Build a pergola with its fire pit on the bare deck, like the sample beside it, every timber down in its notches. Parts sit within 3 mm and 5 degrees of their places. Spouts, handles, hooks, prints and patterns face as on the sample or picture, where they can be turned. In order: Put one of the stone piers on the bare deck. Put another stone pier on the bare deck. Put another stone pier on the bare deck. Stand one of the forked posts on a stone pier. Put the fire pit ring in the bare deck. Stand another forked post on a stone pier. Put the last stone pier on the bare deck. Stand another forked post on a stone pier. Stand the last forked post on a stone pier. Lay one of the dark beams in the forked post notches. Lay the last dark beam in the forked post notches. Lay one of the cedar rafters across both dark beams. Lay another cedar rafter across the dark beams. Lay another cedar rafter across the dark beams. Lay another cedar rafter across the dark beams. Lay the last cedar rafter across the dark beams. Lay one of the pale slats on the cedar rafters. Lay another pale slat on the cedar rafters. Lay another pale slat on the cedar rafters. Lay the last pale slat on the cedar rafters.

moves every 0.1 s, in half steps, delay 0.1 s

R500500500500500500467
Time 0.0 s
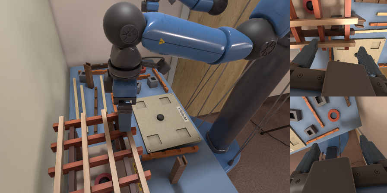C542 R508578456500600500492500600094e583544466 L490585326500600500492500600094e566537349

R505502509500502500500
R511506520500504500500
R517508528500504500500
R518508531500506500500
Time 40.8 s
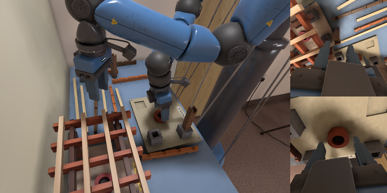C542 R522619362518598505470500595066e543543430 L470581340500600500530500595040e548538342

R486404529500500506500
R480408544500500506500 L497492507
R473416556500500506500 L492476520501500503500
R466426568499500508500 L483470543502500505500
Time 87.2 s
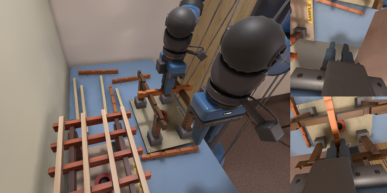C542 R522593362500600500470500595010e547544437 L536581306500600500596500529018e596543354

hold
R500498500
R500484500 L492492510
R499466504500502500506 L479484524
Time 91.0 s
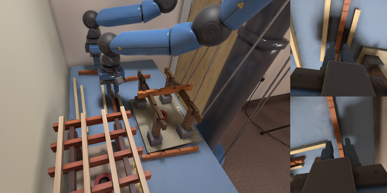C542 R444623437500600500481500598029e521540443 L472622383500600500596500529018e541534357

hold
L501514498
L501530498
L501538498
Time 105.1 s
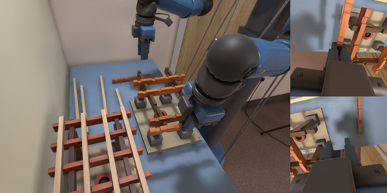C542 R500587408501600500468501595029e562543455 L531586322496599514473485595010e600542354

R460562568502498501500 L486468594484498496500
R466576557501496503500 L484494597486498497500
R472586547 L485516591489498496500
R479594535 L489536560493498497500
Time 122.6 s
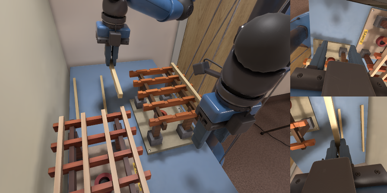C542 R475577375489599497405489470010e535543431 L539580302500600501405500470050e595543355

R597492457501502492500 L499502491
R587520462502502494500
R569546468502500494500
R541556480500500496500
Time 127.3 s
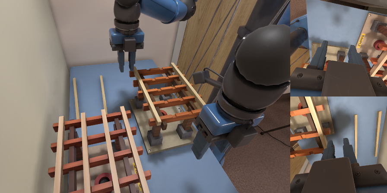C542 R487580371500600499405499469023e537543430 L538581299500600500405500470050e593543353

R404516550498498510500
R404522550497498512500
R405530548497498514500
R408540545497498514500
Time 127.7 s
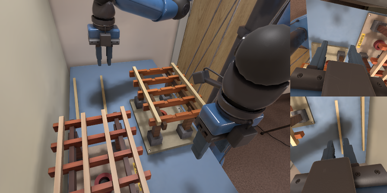C542 R463584384492600497406492468023e532542432 L538581299500600500405500470050e593543353

R413550540497498512500
R416560533497498512500
R423570525496500511500
R432582518496500509500
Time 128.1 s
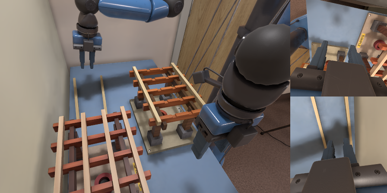C542 R444596393484599494407483467023e525541432 L538581299500600500405500470050e593543353

R441590513498498510500
R451592504499498508500
R464584498497500507500
R476568497498500506500
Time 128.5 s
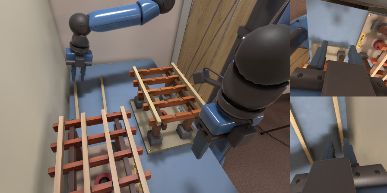C542 R432615395479597492408478467023e516537431 L538581299500600500405500470050e593543353

R486544497
R496518499
R502504501499500502500
hold
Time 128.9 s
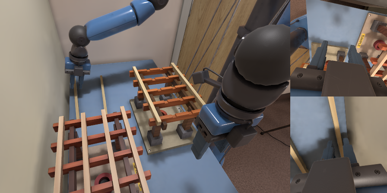C542 R429623395477597492409476467023e510534428 L538581299500600500405500470050e593543353

hold
R497514497
R493528495
R491534496
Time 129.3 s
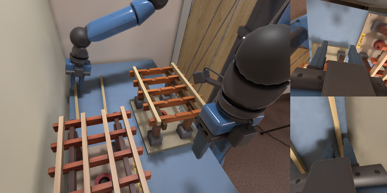C542 R429624395477597491409475467023e509534428 L538581299500600500405500470050e593543353

R493534497500500500477
R494524498
R498512499
hold
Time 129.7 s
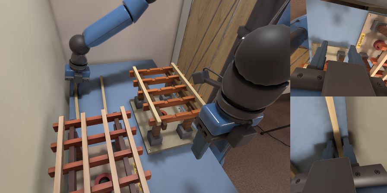C542 R427631394477597491409475467023e501528425 L538581299500600500405500470050e593543353

hold
hold
hold
hold
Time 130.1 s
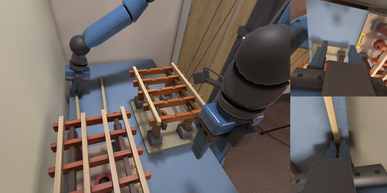C542 R427632394477597491409475467010e500527424 L538581299500600500405500470050e593543353

hold
R506478502
R512454503
R522436505
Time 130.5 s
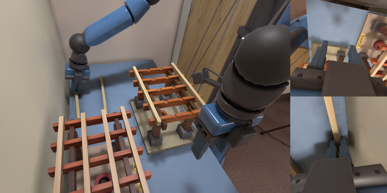C542 R428629394477597492409475467010e503530425 L538581299500600500405500470050e593543353

R528424505
R538416502
R546410499
R558410495
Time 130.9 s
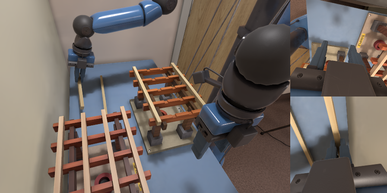C542 R434614395476597491409475467010e518538431 L538581299500600500405500470050e593543353

R568416491
R576424488
R585432482
R590440480
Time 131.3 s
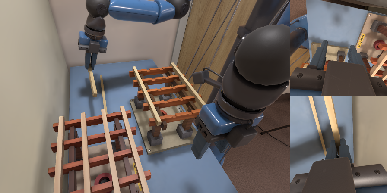C542 R450594392476597491409475467010e532543436 L538581299500600500405500470050e593543353

R595448478
R599458475501502496500
R604466473503502493500
R604472471502500490500
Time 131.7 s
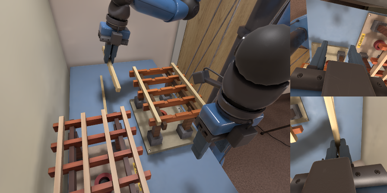C542 R471583387477597493409476467010e544544441 L538581299500600500405500470050e593543353

R607478470503502486500
R610484469504502484500
R610488469505502483500
R610492467505502483500
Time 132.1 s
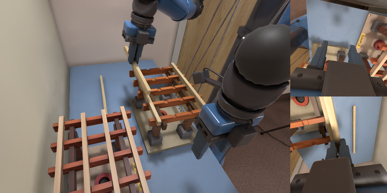C542 R495578381486599496406485468010e548545444 L538581299500600500405500470050e593543353

R610496467505502483500
R608504468504502484500
R603516468503502486500
R581530475502502490500
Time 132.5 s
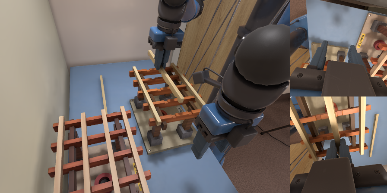C542 R518578374497600499405497469010e549545444 L538581299500600500405500470050e593543353

R547542485500500494500
R520538493501500496500
hold
hold
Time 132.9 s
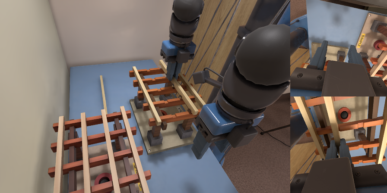C542 R527586371501600501405501470010e549545445 L538581299500600500405500470050e593543353

R500500500
hold
R500502500
R497504501499500497500
R497508501
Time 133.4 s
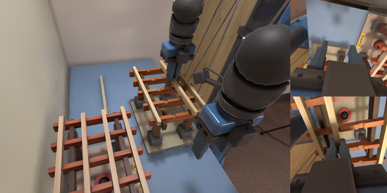C542 R527586371501600501405501470010e549545445 L538581299500600500405500470050e593543353

R499510502
R500512500
R500510500
R500510500
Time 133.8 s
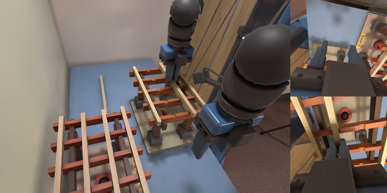C542 R527589371502600500405502470010e549545445 L538581299500600500405500470050e593543353

R500510500
R500508500
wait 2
R500500500
hold
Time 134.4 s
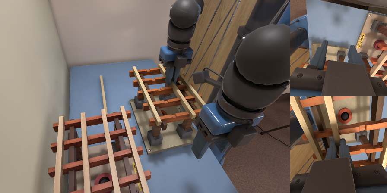C542 R527590371502600500405502470010e550545446 L538581299500600500405500470050e593543353

hold
hold
R500500500500500500513
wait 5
R500492500
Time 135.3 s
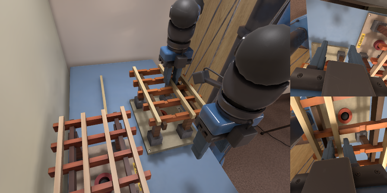C542 R527590371502600500405502470023e550545446 L538581299500600500405500470050e593543353

R500476500
R488462504500500500506
R458456509
R430462517
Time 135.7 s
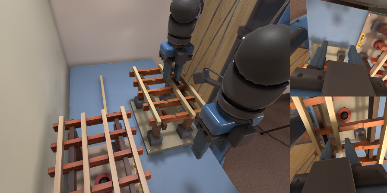C542 R526586371502600500405502470029e549545445 L538581299500600500405500470050e593543353

R414476521500502500500
R403490521
R400498522
R401500525
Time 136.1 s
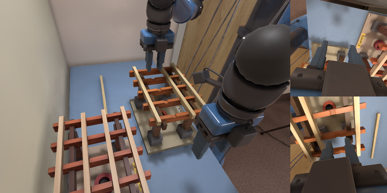C542 R508580376502600500404502471029e546545441 L538581299500600500405500470050e593543353

R401500525501502503500
R400502522
R400508522
R405520522
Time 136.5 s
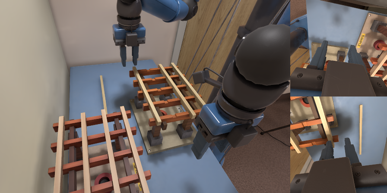C542 R486580381502600500404502471029e539544435 L538581299500600500405500470050e593543353

R409538522501502503500
R420556517
R438574514499502504500
R459588510
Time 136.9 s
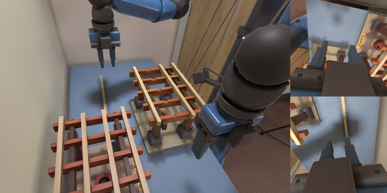C542 R466588386502600500404502472029e530541431 L538581299500600500405500470050e593543353

R479596504
R493600501
R500598500
R501588498
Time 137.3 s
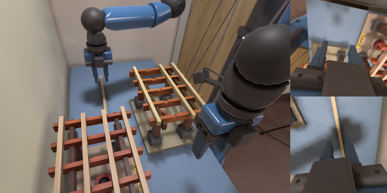C542 R460608387501600500404501473029e526541430 L538581299500600500405500470050e593543353

R503568499499502502500
R503544499
R501520498
R500504500
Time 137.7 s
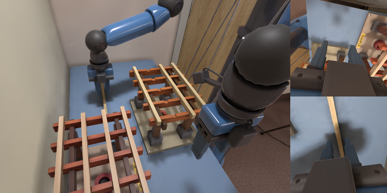C542 R460624387500600500404500474029e524539429 L538581299500600500405500470050e593543353

hold
hold
R502514501
R501528503
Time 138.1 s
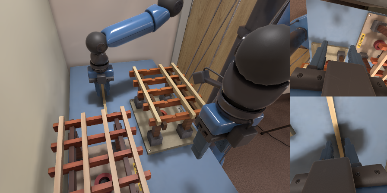C542 R460624387500600500404500474029e524539429 L538581299500600500405500470050e593543353

R499532502
R500532500500500500471
R500524500
R500514500
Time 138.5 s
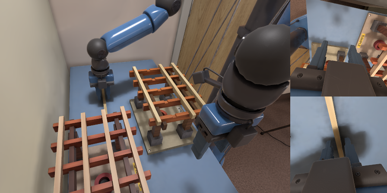C542 R460631387500600500404500474029e521538427 L538581299500600500405500470050e593543353

hold
hold
hold
hold
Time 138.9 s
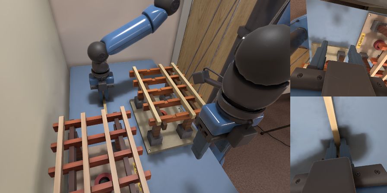C542 R460633387500600500404500474010e520538426 L538581299500600500405500470050e593543353

hold
hold
R502478501
R503452499
R506426496
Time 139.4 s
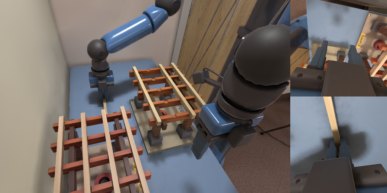C542 R461630387500600500404500474010e521538427 L538581299500600500405500470050e593543353

R511404494
R519398490
R528398485501498498500
R538402476
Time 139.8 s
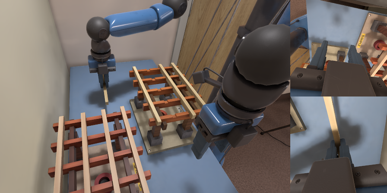C542 R464609386500600499404499474010e528541431 L538581299500600500405500470050e593543353

R549408470501498498500
R562420465
R571430458500498500500
R577442453
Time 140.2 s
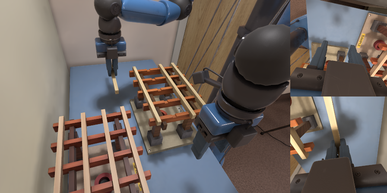C542 R475590379500600500404500472010e534542432 L538581299500600500405500470050e593543353

R585454450501498498500
R591466446
R592476444
R594484443499498497500
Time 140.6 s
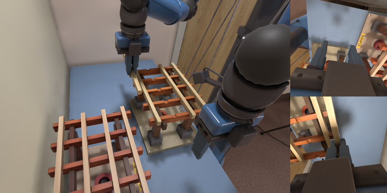C542 R491581369499600500404499471010e538543430 L538581299500600500405500470050e593543353

R594492443
R591508446
R582524451
R555536466
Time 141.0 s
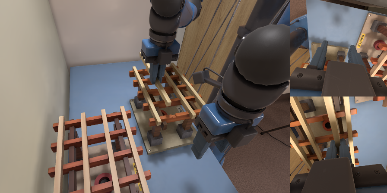C542 R511580357500600500404500471010e542543428 L538581299500600500405500470050e593543353

R524542484
R506530496
hold
hold
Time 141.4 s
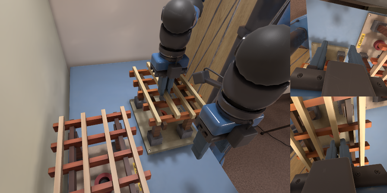C542 R518587352501600500404500471010e543543427 L538581299500600500405500470050e593543353

hold
hold
R500504500500498500500
R500508500
R499510502
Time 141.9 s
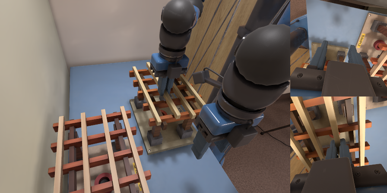C542 R518588352501600500405500470010e543543427 L538581299500600500405500470050e593543353

R499510502
R500510500
R500510500
R500510500
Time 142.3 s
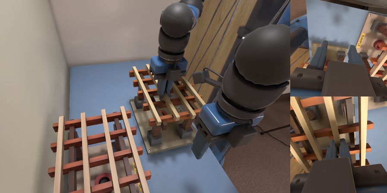C542 R518590353501600500405501470010e543543428 L538581299500600500405500470050e593543353

R500510500
hold
R500500500
hold
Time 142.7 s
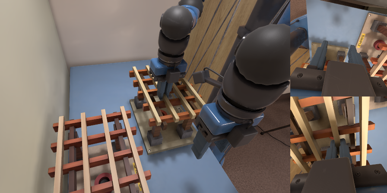C542 R518591353500600500405500470010e543543428 L538581299500600500405500470050e593543353

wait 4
R500500500500500500513
hold
hold
hold
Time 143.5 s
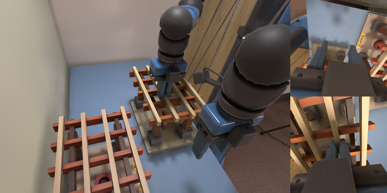C542 R518591353501600500405500470010e543543428 L538581299500600500405500470050e593543353

hold
hold
hold
R502484501
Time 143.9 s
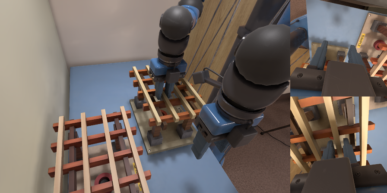C542 R518591353501600500405501470023e543543428 L538581299500600500405500470050e593543353

R501464503499500502527
R495456528
R486460566
R482472592
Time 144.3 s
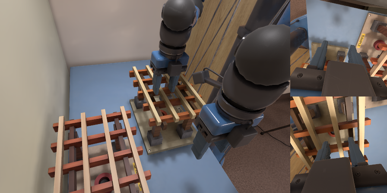C542 R518585355500600499405500470050e544543429 L538581299500600500405500470050e593543353

R481484605
R480492608
R481496607
R479498606
